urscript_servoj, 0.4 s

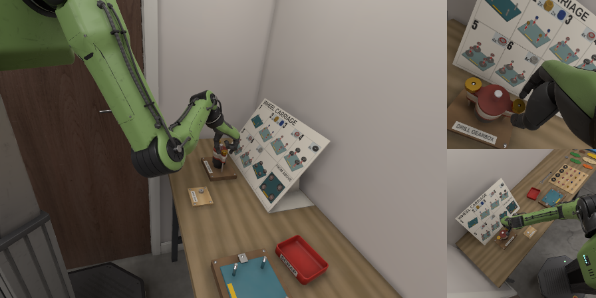R joints -6 30 112 -82 64, 437 -367 115, 6 5 -100, 61 -79 0, 19, tips 15 23 124, 15 71 126, 6 43 75, -10 40 66. Torso joints 883. Base. Camera -287 -607 533, 83 28 -47, 38 -92 12
servoj([-0.1043, 0.5291, 1.9475, -1.4247, 1.1110])
rq_move(204)
set_thumb([0.015, 0.023, 0.124])
set_index([0.015, 0.071, 0.126])
set_middle([0.006, 0.043, 0.075])
set_ring([-0.010, 0.040, 0.066])
set_torso([0.883])
set_base([0.000, 0.000, 0.0000])

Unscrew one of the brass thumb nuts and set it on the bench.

servoj([-0.1037, 0.5293, 1.9475, -1.4238, 1.1124])
rq_move(222)
set_thumb([0.015, 0.027, 0.124])
set_index([0.015, 0.065, 0.126])
set_ring([-0.010, 0.040, 0.067])
set_base([0.000, 0.000, -0.0005])
